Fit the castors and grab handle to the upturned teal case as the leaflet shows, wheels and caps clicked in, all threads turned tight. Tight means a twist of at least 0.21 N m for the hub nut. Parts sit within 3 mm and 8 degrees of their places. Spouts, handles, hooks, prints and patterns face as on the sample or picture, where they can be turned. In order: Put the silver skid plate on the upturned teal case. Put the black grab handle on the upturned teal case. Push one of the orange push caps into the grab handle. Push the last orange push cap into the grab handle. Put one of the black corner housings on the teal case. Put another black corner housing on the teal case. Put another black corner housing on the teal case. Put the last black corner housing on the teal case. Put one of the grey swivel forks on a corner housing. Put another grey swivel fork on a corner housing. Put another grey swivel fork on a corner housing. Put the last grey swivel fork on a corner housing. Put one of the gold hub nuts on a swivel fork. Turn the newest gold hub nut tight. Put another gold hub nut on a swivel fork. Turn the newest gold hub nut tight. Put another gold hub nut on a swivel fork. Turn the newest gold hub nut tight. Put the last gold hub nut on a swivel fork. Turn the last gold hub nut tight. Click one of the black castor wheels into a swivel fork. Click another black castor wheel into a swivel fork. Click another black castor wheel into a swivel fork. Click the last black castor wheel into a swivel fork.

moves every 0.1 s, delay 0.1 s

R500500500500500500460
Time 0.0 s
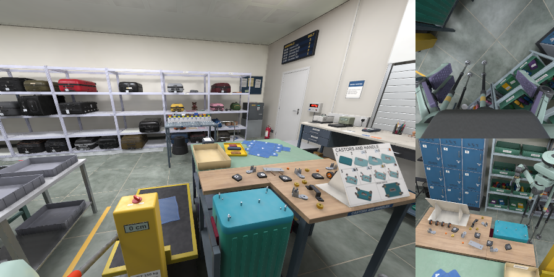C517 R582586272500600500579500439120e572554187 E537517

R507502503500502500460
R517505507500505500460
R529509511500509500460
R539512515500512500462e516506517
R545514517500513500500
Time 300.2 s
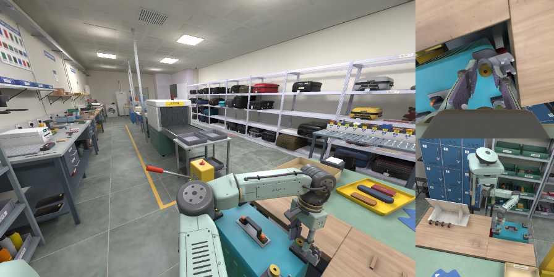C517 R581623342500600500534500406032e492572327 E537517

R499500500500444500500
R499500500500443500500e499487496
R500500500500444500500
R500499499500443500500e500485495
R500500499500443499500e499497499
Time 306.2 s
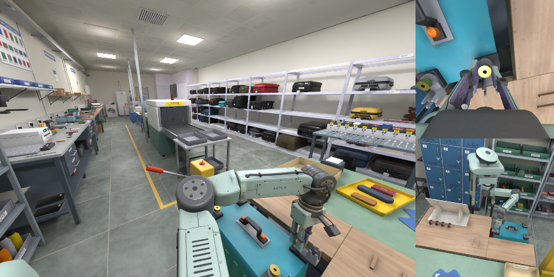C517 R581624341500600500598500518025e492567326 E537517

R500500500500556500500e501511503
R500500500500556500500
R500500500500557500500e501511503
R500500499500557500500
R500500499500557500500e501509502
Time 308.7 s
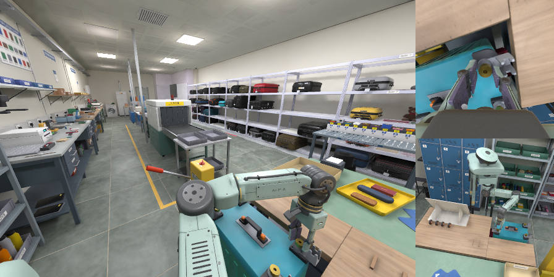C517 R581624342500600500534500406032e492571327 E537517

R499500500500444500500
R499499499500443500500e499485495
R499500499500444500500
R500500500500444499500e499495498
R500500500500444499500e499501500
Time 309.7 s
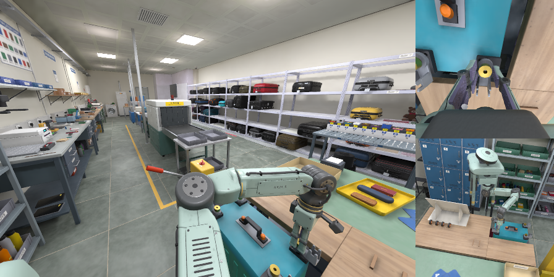C517 R581624341500600500574500567030e492564325 E537517

R500500500500521500500
R500500500500544500500e499512504
R500500500500555500500
R500500500500557500500e501513504
R500500500500557500500
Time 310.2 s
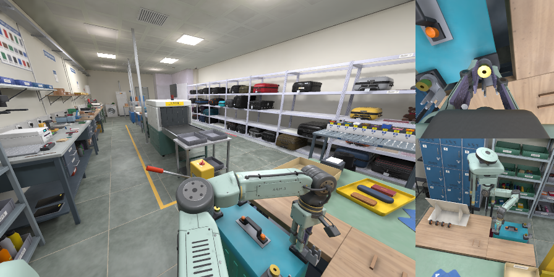C517 R581624342500600500596500528025e492568326 E537517

R500500500500556500500e502511503
R500500500500556500500
R499500500500557500500e501509502
R499500500500556500500
R499500500500556500500e501509502
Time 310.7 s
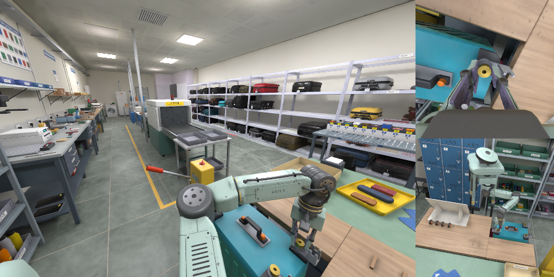C517 R581624341500600500568500427025e492574328 E537517

R499500500500558500500
R499500500500556500500e503508502
R499500500500556500500
R499500500500557500500e501505501
R499500500500557500500e500493499
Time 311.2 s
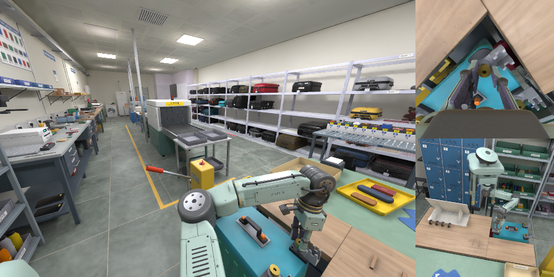C517 R581624341500600500475500403025e493580329 E537517

R499500501501557500500e498490498
R499500501501556500500
R500500501500553500500e501505501
R500500501500534500500
hold
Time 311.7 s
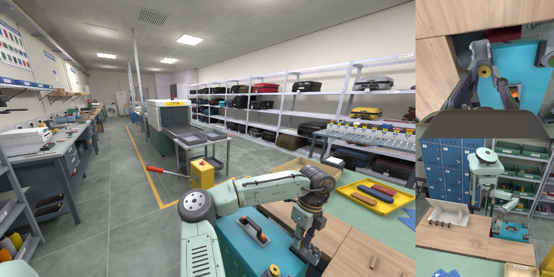C517 R581624341500600500406500465025e493579329 E537517

hold
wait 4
R501500501500499500510
R501500501500495500507
R501500501501476500500
R501500500500456500500e499492499
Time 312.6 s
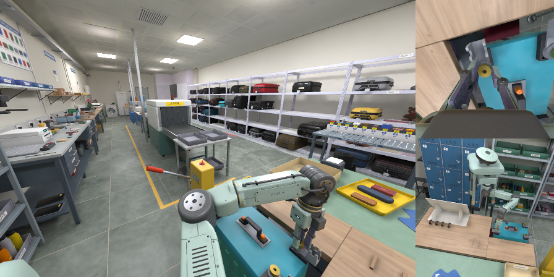C517 R581624342500600500405500468029e493580329 E537517

R500500500500445500500
R500499500500444500500e499490498
R499500500500444500500
R499500500500444500500e498488497
R500500500500443500500
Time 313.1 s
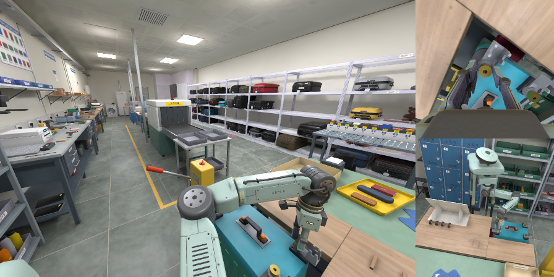C517 R581624342500600500465500406032e492576328 E537517

R500499500500444500500e499488497
R500500500500444500500
R499500500500443500500e498486496
R500500500500443500500
R500500500500443500500e499486496
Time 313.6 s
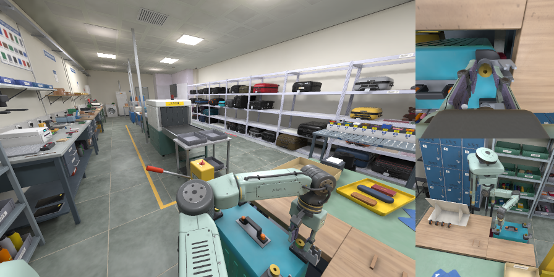C517 R581624342500600500560500420032e492570327 E537517

R500500499500443499500
R499500500500443500500e499486495
R500500499500443500500e500494498
R500499500500443500500e500500500
R500500500500444499500
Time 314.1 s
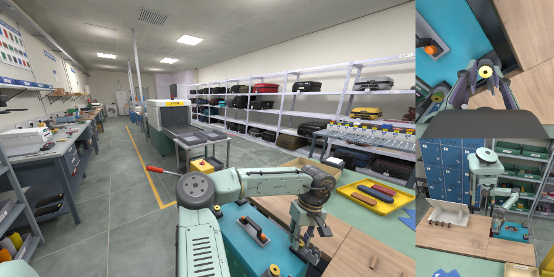C517 R580624342500600500600500509032e492563325 E537517

R500500500500447500483
R501500500500466500500e501500500
R502500500500491500500
R500500501500521500500
R500500500500544500500e500511504
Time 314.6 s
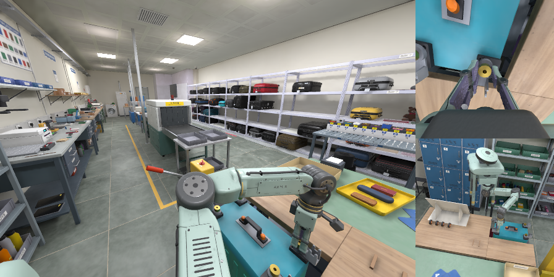C517 R581624342500600500572500570026e492564325 E537517

R500500500500554500500
R500500500500556500500e501512504
R500500500500556500500
R500500500500556500500e501511503
R500500500500556500500
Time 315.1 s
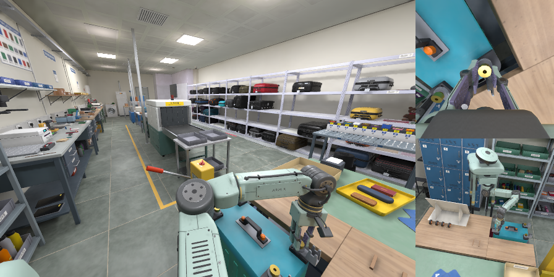C517 R581624342500600500599500488025e492571327 E537517

R500500500500557500500e501509502
R500500500500556500500
R500500500500557500500
R500500500500557500500e501510502
R500500500500557500500
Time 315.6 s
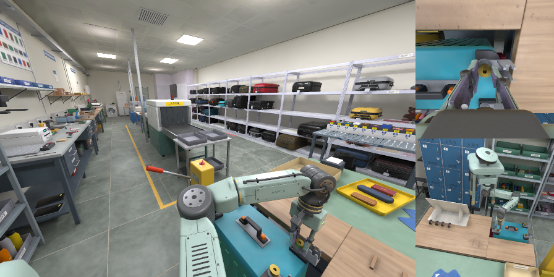C517 R581624342500600500552500415025e492576328 E537517

R500500500500557500500e500506501
R499500500500557500500
R499500500500556500500e500503501
R499500500500557500500e499494499
R499500500500557500500e498493499
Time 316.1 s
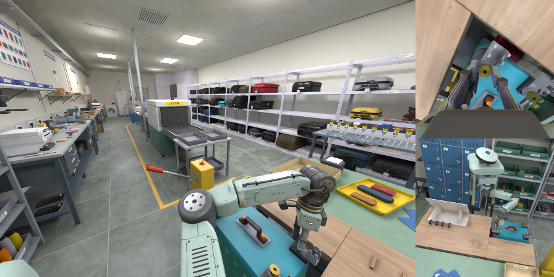C517 R581624341500600500447500415025e493580329 E537517

R499500500500553500510
R500500500500534500507
R501500500500510500500
R501500501500479500500e500494499
R500501501500456500500
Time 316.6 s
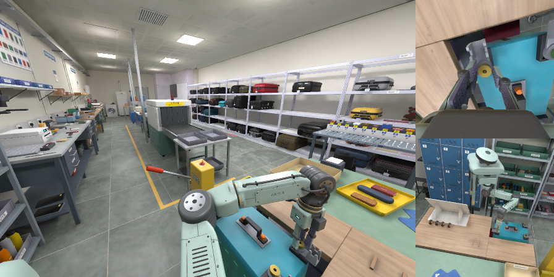C517 R581624341500600500405500468032e493580329 E537517

R499500500500446500500e499490498
R500500500500443500500
R500499500500443500500e498487497
R500500500500443500500
R499500500500443500500e498488497
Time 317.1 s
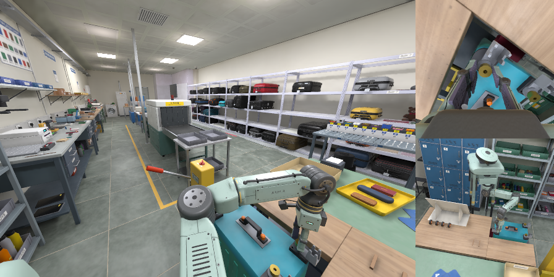C517 R581624342500600500465500406032e492575328 E537517

R500500500500443500500
R500500500500444500500e499488497
R500500500500443500500
R499500500500443500500e499486496
R499500499500444500500
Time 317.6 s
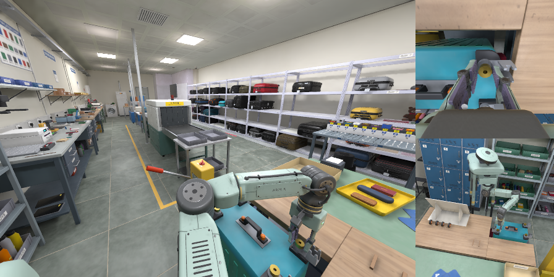C517 R581624342500600500552500415032e492569326 E537517

R500500499500444500500e499485495
R500500500500444500500
R500499500500443500500e499498499
R500500500500444499500
R500500500500444499500
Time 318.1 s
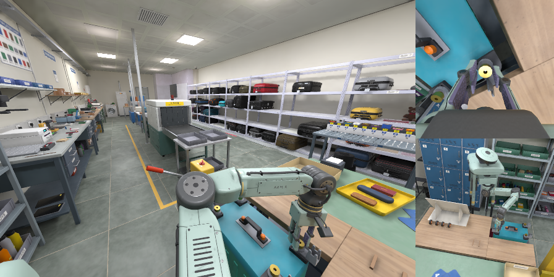C517 R580624342499600500600501499032e492564325 E537517

R500500500500447500500e500502501
R500500499500466500500
R501501500500487500500
R500500500
hold
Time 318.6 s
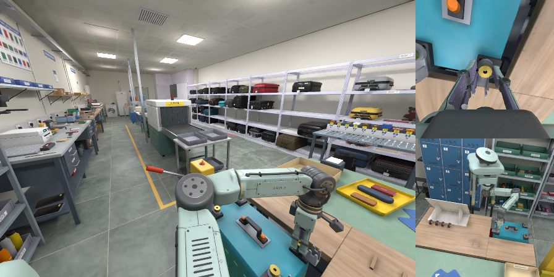C517 R581624341500600500570500571032e491565325 E537517

R500500500500500500483
R500500501500501500500
R501500501500505500500
R500500500500523500500
R500500500500543500500
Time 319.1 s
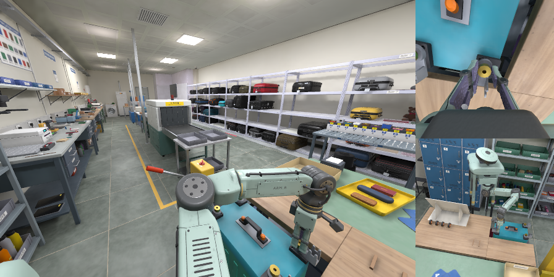C517 R581624342500600500572500569026e492565325 E537517

R500500500500554500500
R500500500500557500500e500512503
R500500500500557500500
R500500500500557500500
R500500500500556500500e502511503
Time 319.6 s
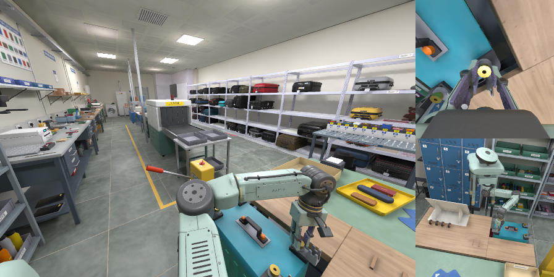C517 R581624342500600500599500488025e492571327 E537517

R499500500500557500500
R499500500500557500500e502508502
R499500500500557500500
R499500500500556500500e500506501
R499500500501557500500
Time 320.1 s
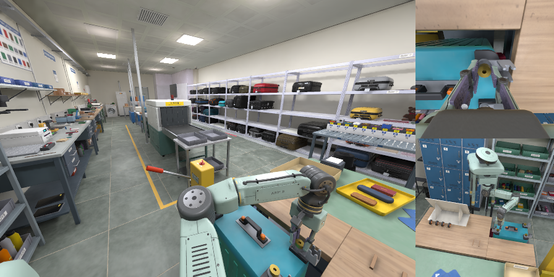C517 R581624341500600500543500410025e492577328 E537517

R499500500501556500500
R499500501500556500500e500507501
R499500501500556500500e500493499
R499500501500557500500e498490498
R500500501500557500500
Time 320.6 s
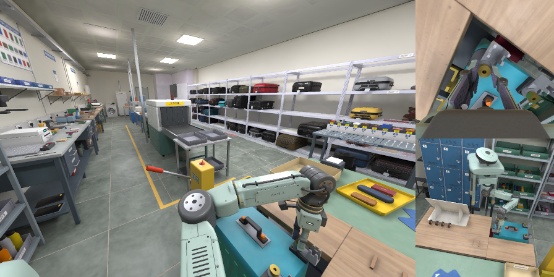C517 R581624341500600500447500415025e493580329 E537517

R500500501500553500510e501505501
R500500501500534500507
R501500501500509500500
R501500500500479500500
R501500500500457500500e500493499
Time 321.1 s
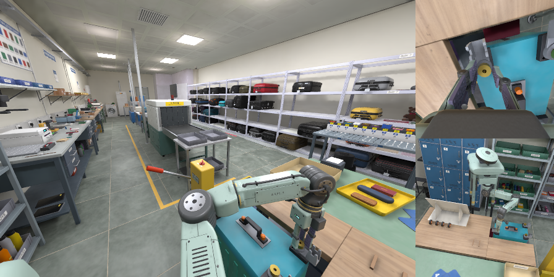C517 R581624342500600500405500469032e493580329 E537517

R500500500500446500500
R500500500500444500500e499489498
R499500500500443500500
R499500500500444500500e497488497
R500500500500444500500
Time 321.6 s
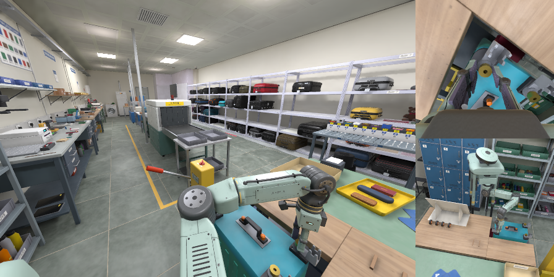C517 R581624342500600500465500406032e492576328 E537517

R500499500500443500500e499488497
R500500500500442500500
R499500500500442500500e499488497
R500500499500443500500
R500500500500445500500e499486496
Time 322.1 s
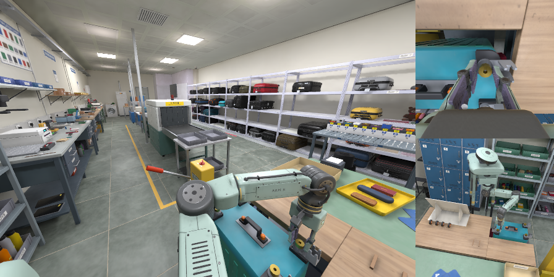C517 R581624342500600500561500421032e492570327 E537517

R500500500500444500500
R499500500500443500500e499485495
R500500499500443500500
R500500499500443500500e499497499
R500500500500444499500
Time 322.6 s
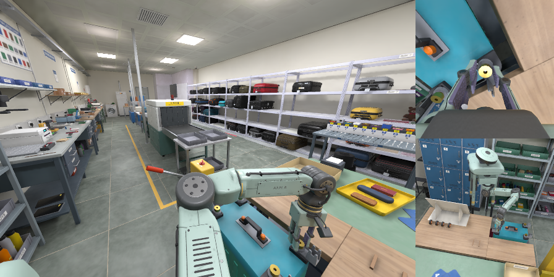C517 R580624341500600500600500509032e492563325 E537517

R500500500500446499483
R501500501500466500500
R501499500500492500500
R501500500500521500500
R500500500500543500500e501512504
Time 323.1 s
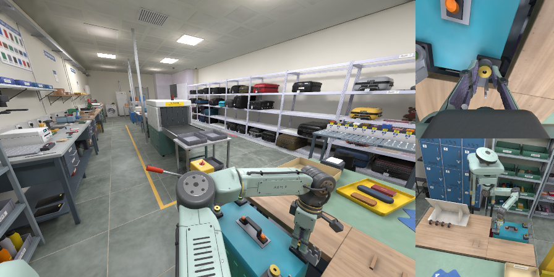C517 R581625342500600500572500569026e492563324 E537517

R500500500500555500500
R500500500500557500500e500513504
R500500499500556500500
R499500500500485500500
hold
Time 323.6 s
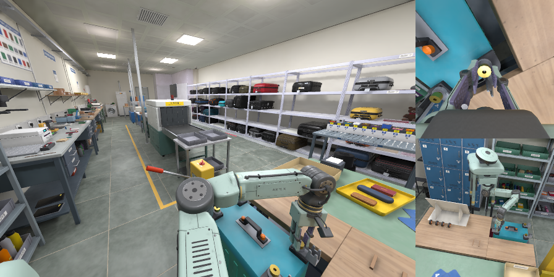C517 R581624341500600500599500489026e492569326 E537517

hold
hold
hold
R500499501500507500500e501497499
R500499501500515501500
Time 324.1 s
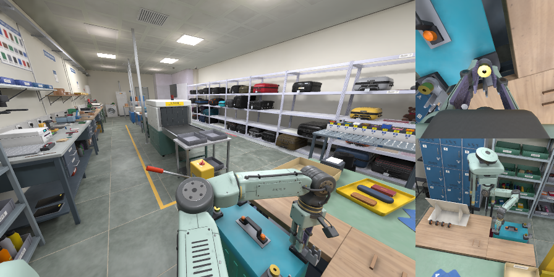C517 R581624341500600500598500522025e492568326 E537517

R500499501500519501500
R500499501500519501500
R500499501500519500500
R500499501500519500500
R500499501500513500500
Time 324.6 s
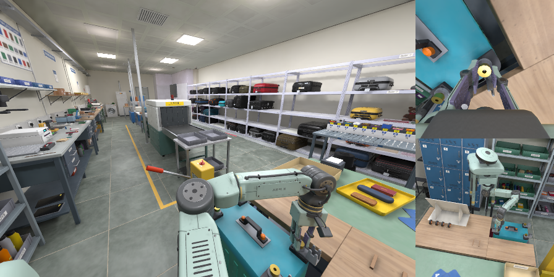C517 R581624341500600500600500492025e492570327 E537517

hold
hold
R500499501501500500500
R500498501501499500510
R500498501501499500508
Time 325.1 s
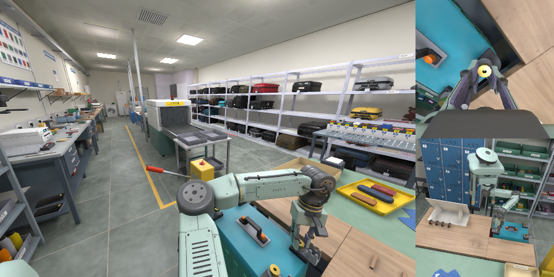C517 R581624341500600499598500481025e492571327 E537517

hold
hold
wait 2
E494501
E477503
E451507
